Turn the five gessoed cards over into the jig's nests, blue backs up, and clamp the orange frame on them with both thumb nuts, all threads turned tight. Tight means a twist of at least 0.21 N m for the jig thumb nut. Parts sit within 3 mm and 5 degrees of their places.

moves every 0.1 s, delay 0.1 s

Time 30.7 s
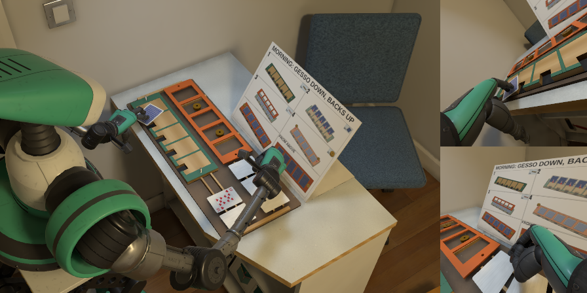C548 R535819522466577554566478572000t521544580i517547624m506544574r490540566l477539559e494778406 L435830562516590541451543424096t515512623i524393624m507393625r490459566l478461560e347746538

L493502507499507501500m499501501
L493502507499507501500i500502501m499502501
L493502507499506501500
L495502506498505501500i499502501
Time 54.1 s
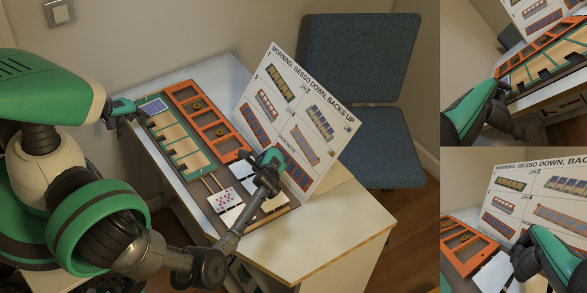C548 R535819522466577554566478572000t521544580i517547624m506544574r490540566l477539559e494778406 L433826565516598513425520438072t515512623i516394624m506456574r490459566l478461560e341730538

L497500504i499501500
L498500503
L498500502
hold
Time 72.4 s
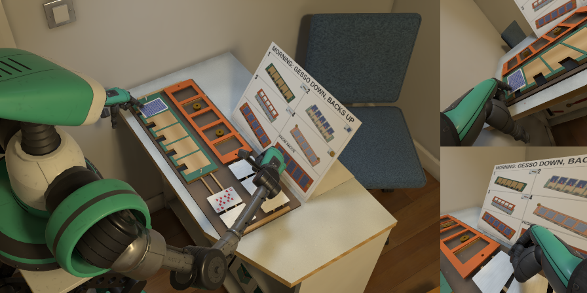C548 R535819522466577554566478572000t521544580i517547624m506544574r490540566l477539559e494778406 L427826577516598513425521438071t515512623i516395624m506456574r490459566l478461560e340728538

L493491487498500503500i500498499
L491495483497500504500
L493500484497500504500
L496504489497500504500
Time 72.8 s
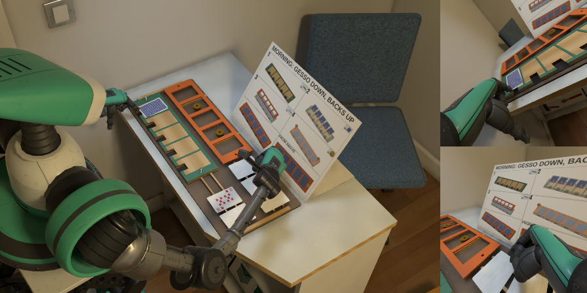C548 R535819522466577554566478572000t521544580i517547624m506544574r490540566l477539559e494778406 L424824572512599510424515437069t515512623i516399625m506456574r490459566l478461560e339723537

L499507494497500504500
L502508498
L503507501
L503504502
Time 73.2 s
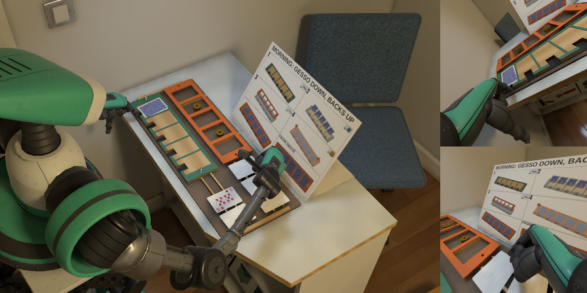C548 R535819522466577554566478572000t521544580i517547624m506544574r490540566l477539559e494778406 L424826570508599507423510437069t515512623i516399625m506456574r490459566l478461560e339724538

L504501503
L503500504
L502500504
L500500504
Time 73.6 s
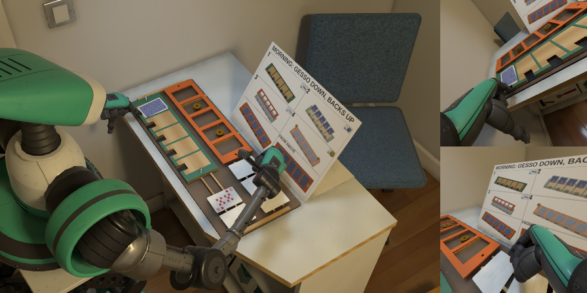C548 R535819522466577554566478572000t521544580i517547624m506544574r490540566l477539559e494778406 L425827571507599507423510437069t515512623i516399625m506456574r490459566l478461560e340726538

L500499504
hold
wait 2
L500499499
L501498499
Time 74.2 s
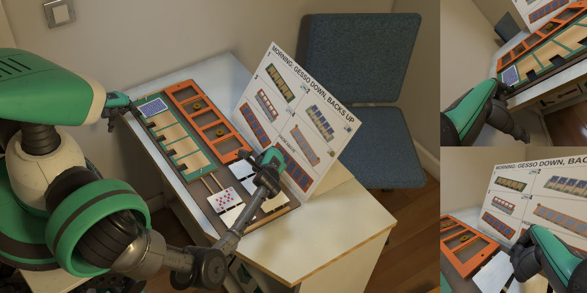C548 R535819522466577554566478572000t521544580i517547624m506544574r490540566l477539559e494778406 L425827572508599507423510437069t515512623i516399625m506456574r490459566l478461560e340726538

L501498501
L501498502
L501499502
L501499502
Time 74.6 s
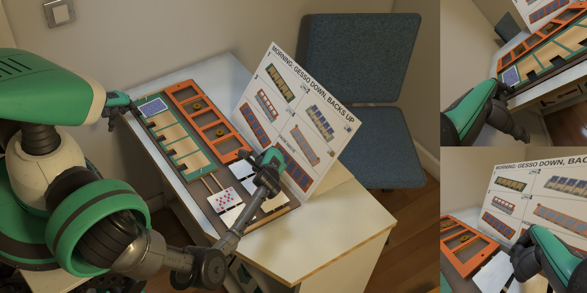C548 R535819522466577554566478572000t521544580i517547624m506544574r490540566l477539559e494778406 L426827572508599507423510437069t515512623i516399625m506456574r490459566l478461560e340726538

Li500494498
hold
Li499492497
Li499493497
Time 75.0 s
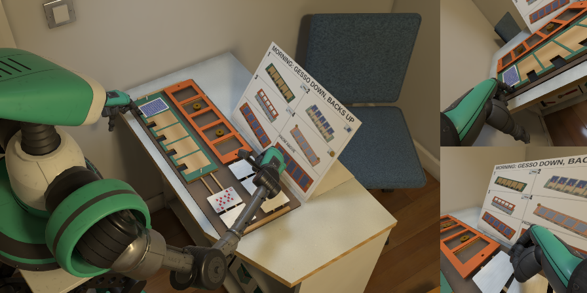C548 R535819522466577554566478572000t521544580i517547624m506544574r490540566l477539559e494778406 L426827573508599507423510437070t515512623i516397625m506456574r490459566l478461560e340726538

Li499493497
hold
hold
Li500494498
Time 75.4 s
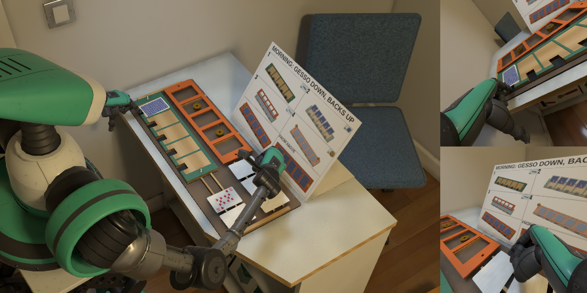C548 R535819522466577554566478572000t521544580i517547624m506544574r490540566l477539559e494778406 L426827573507599507423510437071t515512623i515395624m506456574r490459566l478461560e340726538

hold
L499500499i501495498
L496499498
L490498494500500499500
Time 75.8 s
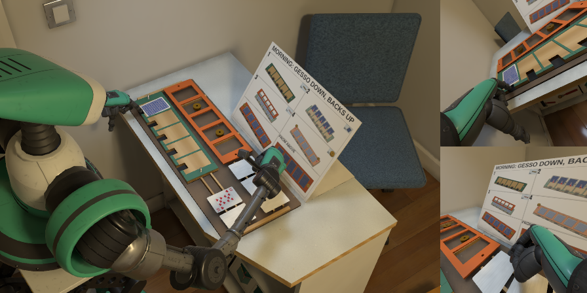C548 R535819522466577554566478572000t521544580i517547624m506544574r490540566l477539559e494778406 L425827573508599507423510437073t515512623i515391622m506456574r490459566l478461560e340726538

L482498489501501498500i500501501
L475499484502501497500i500504502
L471502482502501497500i500505502
L474503484502500497500
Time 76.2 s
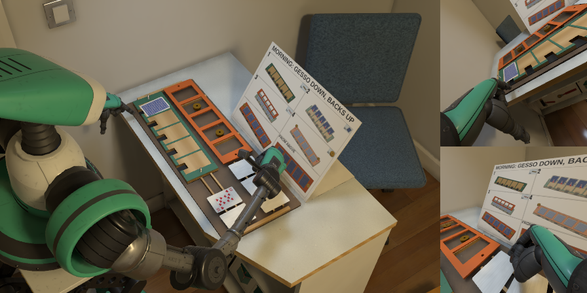C548 R535819522466577554566478572000t521544580i517547624m506544574r490540566l477539559e494778406 L418826568511599509423514438072t515512623i516393623m506456574r490459566l478461560e338720537

L481503488
L490501493501500498500
L496500497500500499500
hold
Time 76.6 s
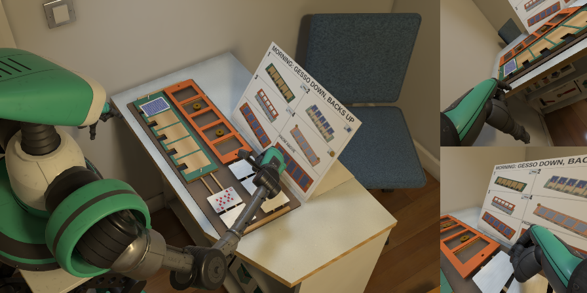C548 R535819522466577554566478572000t521544580i517547624m506544574r490540566l477539559e494778406 L412827564513599511423517438072t515512623i516394624m506456574r490459566l478461560e336716535

L500500500
hold
Li503496499
Li503498499
Li503498499
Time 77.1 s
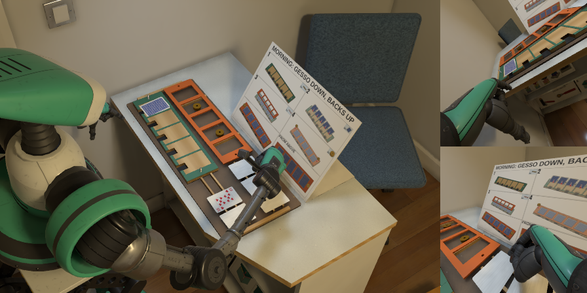C548 R535819522466577554566478572000t521544580i517547624m506544574r490540566l477539559e494778406 L412827564514598510423517438073t515512623i517392623m506456574r490459566l478461560e336716535

Li503498499
Li503496499
Li503495498
Li503497499
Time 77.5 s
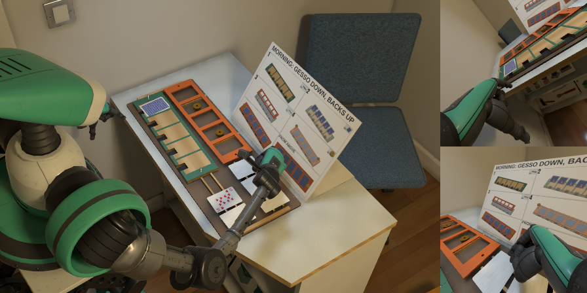C548 R535819522466577554566478572000t521544580i517547624m506544574r490540566l477539559e494778406 L412827564514598510423517438075t515512623i521388622m506456574r490459566l478461560e336716535

Li502498499
Li501498499
Li500498499
hold
hold
hold
Li501498499
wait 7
R499497500 L500499500501500499500t500495501i491512503
R498494500 L501498500t500489501i491517504
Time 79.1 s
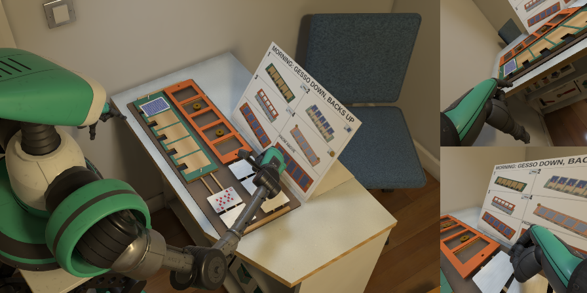C548 R535819522466577554566478572000t521544580i517547624m506544574r490540566l477539559e494778406 L412827564514598511423517438074t515512623i523389622m506456574r490459566l478461560e336716535

R496490501 L502497501502500498500t500489501i494514502
R492488502 L502497501502500497500t500488500i499508499
R487489504 L502497501503500496500t500488500i500505498
R482490505 L502496502504500495500t500488500i500508499
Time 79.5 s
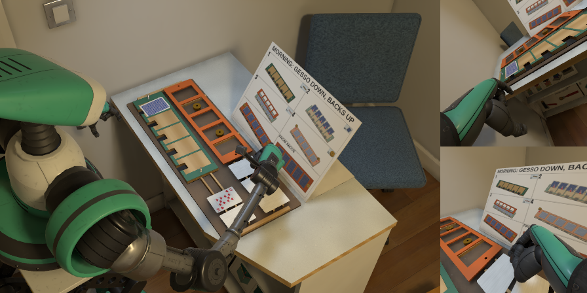C548 R533816523466577554566478572000t521544580i517547624m506544574r490540566l477539559e494778405 L412826564516598513424521439052t515499625i515408626m506456574r490459566l478461560e336716535

R477492506 L503495502505500495500t500488500i500512500
R473493507 L504495503505500494500t500489500i500513500
R468496508 L504495503505499494500t500491500i500512500
R465496509500501500500 L504494503506499493500t500492500i500512500
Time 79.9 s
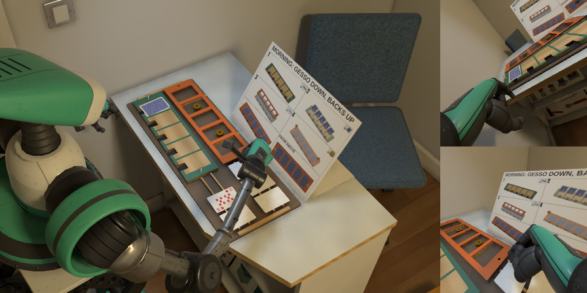C548 R523813525466577554566478572000t521544580i517547624m506544574r490540566l477539559e491781404 L414824566524595519426531440027t515482625i515423625m506456574r490459566l478461560e335716535

R463498510e483509501 L505493503507500492500t500492500i500511500
R462499511e488506501 L506493504507500491500t500490500i500510500
R461501511e491505501 L506494505507500491500t500496500i500505500
R461503510e491505501 L507495505508499490500t500496500i500503500
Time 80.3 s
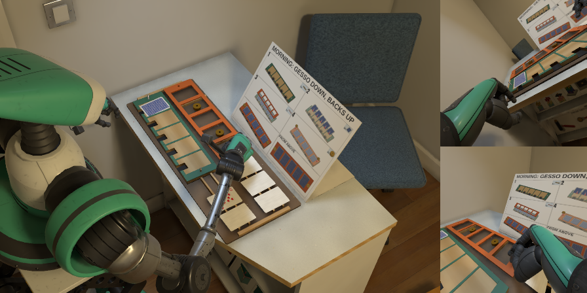C548 R509812529467577555567478571000t521544580i517547624m506544574r490540566l477539559e485784404 L416821568535590528431545443010t515472625i515436625m506456574r490459566l478461560e336718535

R461503510e486506504 L508495504508499490500t500497499i500504499
R462503510501500500500 L507496505508500490500t500498500i500501500
R463505510 L507497505508500490500
R467505509 L507498505508500491500
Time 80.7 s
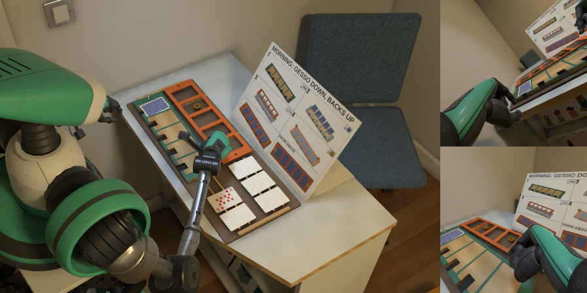C548 R493814533467577555567478571000t521544580i517547624m506544574r490540566l477539559e479787406 L420819570546580538438559449006t515469624i516439625m506456574r490459566l478461560e337723536

R470506508 L508498505508499491500
R473508507 L508499505507499492500
R478509506 L508501505506499492500
R482509505500501500500 L507501505506500493500
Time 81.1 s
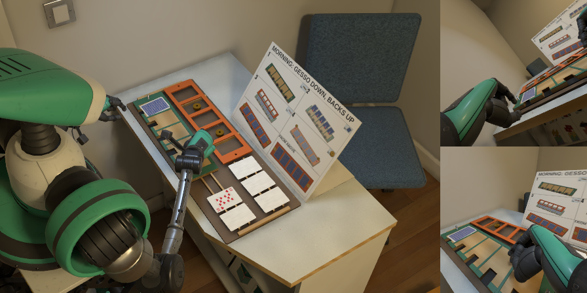C548 R481817537467577555567478571000t521544580i517547624m506544574r490540566l477539559e470789408 L423818572555570546446571455007t515469625i516438625m506456574r490459566l478461560e339730537

R488510503 L507502505506500494500
R491510502 L507502505505500495500
R496508501 L508502504504500495500
R498505501 L507502504503499496500
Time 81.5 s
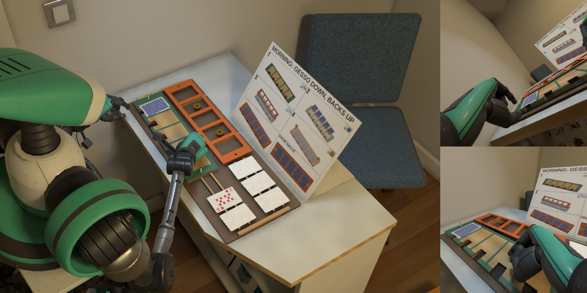C548 R476820538467577555567478570000t521544580i517547624m506544574r490540566l477539559e465790410 L426818574560562551452579461007t515469625i516438625m506456574r490459566l478461560e341736537

R500503500 L507502504502499497500
L506503504502500498500
L504502503
L503502501
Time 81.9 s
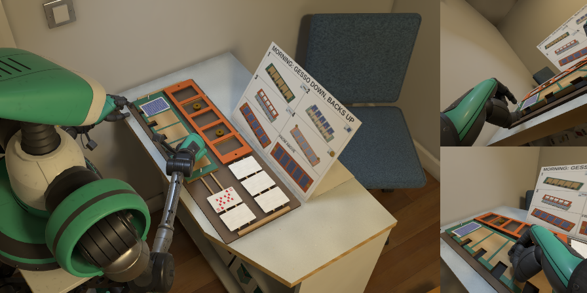C548 R476822538467577555567478570000t521544580i517547624m506544574r490540566l477539559e464790410 L429819576563557553456582463007t515469625i516438625m506456574r490459566l478461560e343741537

hold
hold
hold
R500502500 L501502502
R500504500 L504505504
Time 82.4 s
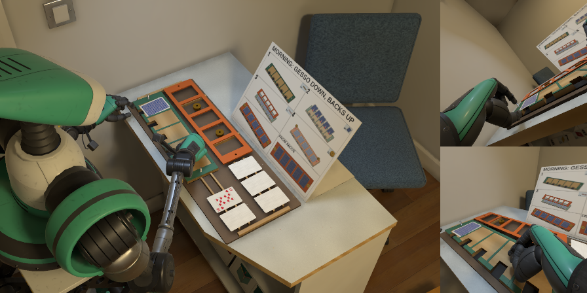C548 R476822538467577555567478570000t521544580i517547624m506544574r490540566l477539559e464790410 L430820576563557553456582463007t515469625i516438625m506456574r490459566l478461560e344741537

R500505500 L507507507500502500500e509507503
R500504500 L508508508500503500500
R500504500 L510506509500503500500
R500504500 L511505508
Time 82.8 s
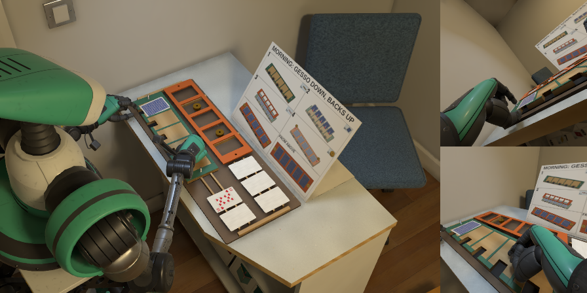C548 R476823538467577555567478570000t521544580i517547624m506544574r490540566l477539559e464790410 L432822578564557552455582464007t515469625i516438625m506456574r490459566l478461560e346744538

R500503499 L511502508500501500500
R500503499 L510500507
L508500504
R500504500 L505500503
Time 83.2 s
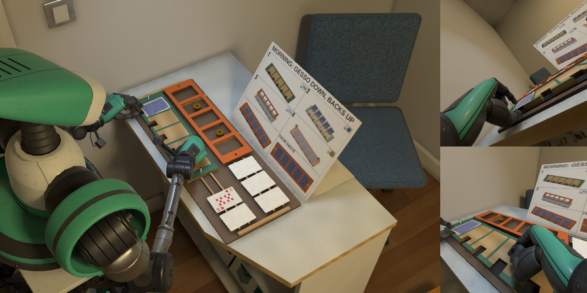C548 R476824538467576556567477570000t521544580i517547624m506544574r490540566l477539559e464790410 L436824581565557550454582465007t515469625i516438625m506456574r490459566l478461560e349746538

Ri500501500
Lt501499500
Lt501498499
hold
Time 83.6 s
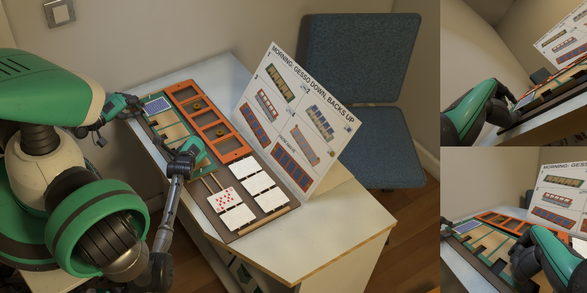C548 R476824538468576556567477570000t521544580i518547624m506544574r490540566l477539559e464790410 L437823582565558550454582465008t515470625i516438625m506456574r490459566l478461560e349747538

hold
L502500501
Lt501497500
Ri499502500 L501499500499500500500
L499498499498500502500
L500497499496500505500
L502497501494500508500
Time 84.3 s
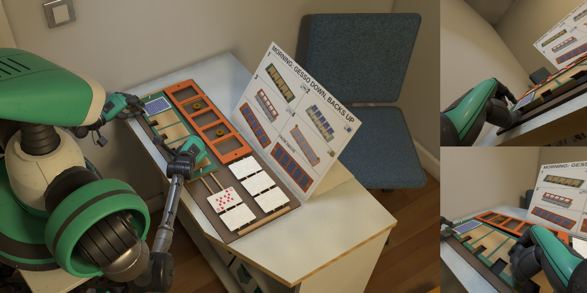C548 R476824538468576556567477570000t521544580i517547624m506544574r490540566l477539559e464790410 L437823582564559549453581464007t515469624i516438625m506456574r490459566l478461560e349746538

L505498503493500509500t500501500
L506499504493500509500
Ri499503501 L505500503494500507500
L503500502496500505500
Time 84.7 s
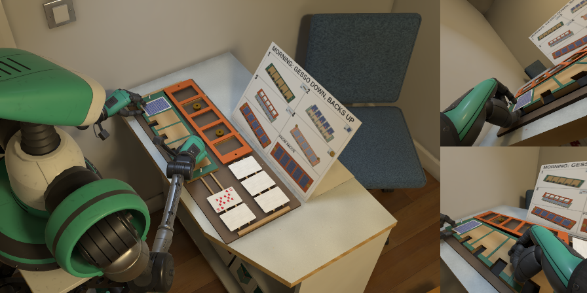C548 R476824538468576556567477570000t521544580i517547624m506544574r490540566l477539559e464790410 L439823583557570544445571457006t515468624i516438625m506456574r490459566l478461560e347741539

Ri499504501 L502500501
hold
hold
Ri499504501
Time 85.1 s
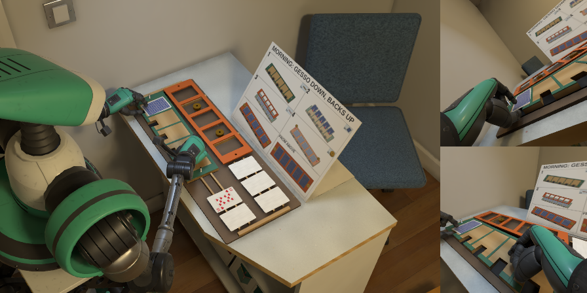C548 R476824538467576556567477570000t521544580i517548624m506544574r490540566l477539559e464790410 L439823583553574541442567455006t515468624i516438625m506456574r490459566l478461560e346740539

Ri499505501
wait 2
Ri499505501 L501500501
Ri499506501 L502500502
L503500503
L503501502
Ri498507501
hold
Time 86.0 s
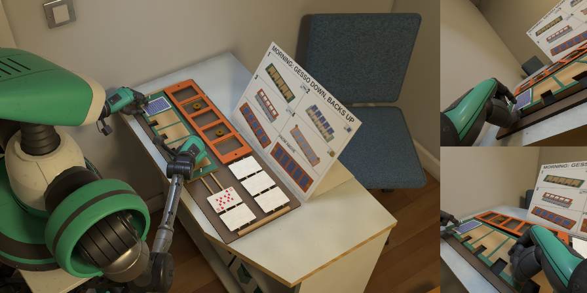C548 R476824538467576556567477570000t521544580i517548624m506544574r490540566l477539559e464790410 L440823584553574541442567455006t515468624i516438625m506456574r490459566l478461560e347740540

Ri498508502
hold
Lt500501501
L501500501t500502501
R500504500 L502500502
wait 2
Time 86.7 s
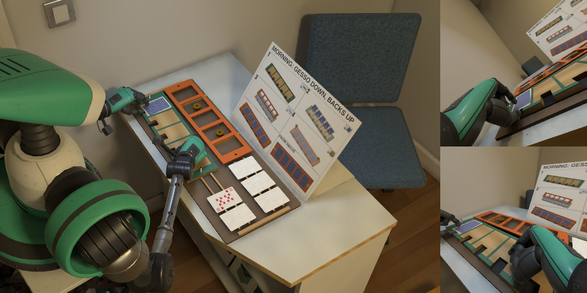C548 R476824538467576556567477570000t521544580i517549625m506544574r490540566l477539559e464790410 L440823584553574541442567455006t515468625i516438625m506456574r490459566l478461560e347740540

Ri498507501
Lt500502500
hold
Ri498508501
L500501501502500497500
L500500500505500494500
L499500500506500492500t499501500
Ri498509502 L499500500506500492500
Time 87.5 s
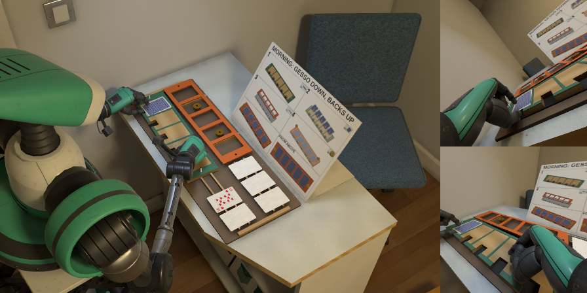C548 R476824538467576556567477570000t521544580i517549625m506544574r490540566l477539559e464790410 L440823584556571543444571457007t515470625i516438625m506456574r490459566l478461560e348742539

L499500500506500492500
L499500499506500493500t500499500
L500500500504500495500t500498499
hold
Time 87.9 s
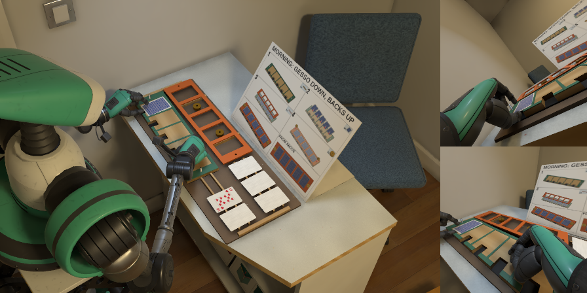C548 R476824538467576556567477570000t521544580i517549625m506544574r490540566l477539559e464790410 L440822584563560549452580463009t515471625i516438625m506456574r490459566l478461560e349746539

Lt500497499
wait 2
Lt501497500
Lt501496500
L500500500501500498500
L500500500502500497500
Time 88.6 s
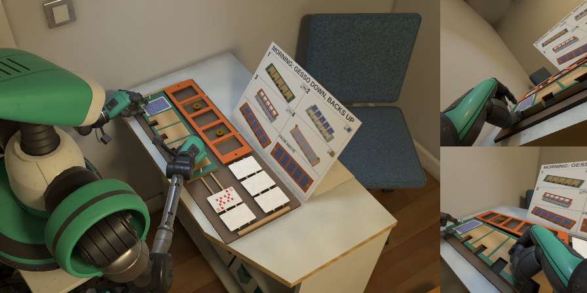C548 R476824538467576556567477570000t521544580i517550625m506544574r490540566l477539559e464790410 L440822584564558549454581464007t515470624i516438625m506456574r490459566l478461560e350747539

L500500500503500496500
L500500500503500496500
L500500500503500496500
L501500500503500496500
